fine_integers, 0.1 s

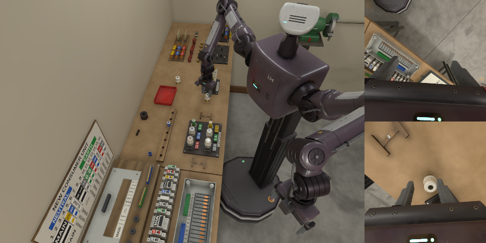R 166 -434 92, 0 0 -100, 36 -93 0, 47. L 403 480 470, 0 0 -100, 0 100 0, 110. Base. Camera 771 594 1249, -24 -59 -77, -90 43 -5
16561,-43367,9201,-30871,-5745,14,4702,40319,48022,47045,-11,-31393,28,11000,0,0,0

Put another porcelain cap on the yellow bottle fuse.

14803,-45124,8212,-29843,-9771,24,4702,40304,48004,47077,-13,-31406,28,11000,0,-4,-2
